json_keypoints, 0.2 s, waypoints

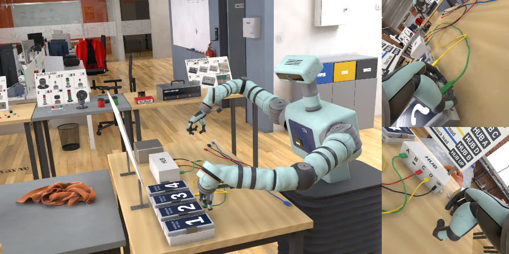R 499 -328 131, 0 0 -100, 100 0 0, 15, tips 14 20 91, 14 59 92, 5 37 62. L 636 207 33, 0 -5 -100, 0 100 -5, 7, tips 17 -25 91, 16 -52 92, 5 -37 52. Base. Camera 1011 1408 696, -26 -93 -28, -96 28 -5
{"right": {"points": [499.9, -328.5, 250.9, 482.1, -328.4, 131.0, 516.8, -328.4, 130.8], "thumb": [14.1, 20.3, 90.8], "index": [14.0, 58.5, 91.5], "middle": [5.2, 36.7, 62.3]}, "left": {"points": [636.3, 213.4, 153.0, 636.0, 220.5, 32.5, 636.2, 193.5, 33.9], "thumb": [17.4, -25.0, 90.5], "index": [15.6, -51.9, 92.3], "middle": [5.5, -37.4, 52.4]}, "base": [0.0, 0.0, 0.000]}

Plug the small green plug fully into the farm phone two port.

{"right": {"points": [499.7, -328.3, 251.0, 481.8, -328.3, 131.0, 516.7, -328.3, 130.9], "thumb": [13.7, 20.7, 91.2], "index": [13.8, 58.6, 91.4], "middle": [5.1, 36.7, 62.4]}, "left": {"points": [627.2, 211.3, 151.6, 626.7, 221.1, 31.2, 626.6, 193.2, 32.1], "thumb": [17.6, -25.1, 90.5], "index": [15.5, -53.3, 91.8], "middle": [5.4, -37.4, 52.3]}, "base": [-0.2, 0.0, 0.000]}
